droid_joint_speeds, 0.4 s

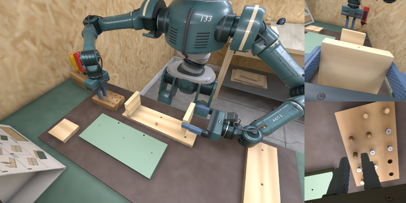R joints 75 67 -85 111 -99 84 134, 410 -316 934, 0 -1 -100, -100 0 0, 20. L joints 24 60 -48 103 -25 55 -104, 380 126 989, 1 -100 -1, -100 -1 -1, 100. Torso joints 437. Base. Camera 773 186 1429, -62 -36 -70, -48 88 -2

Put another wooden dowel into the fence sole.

[-0.09, -0.03, -0.04, -0.04, -0.07, -0.10, -0.02, 0.82, 0.00, 0.00, 0.00, 0.00, 0.00, 0.00, 0.00, 0.22, 0.000, 0.000, 0.000, 0.000]
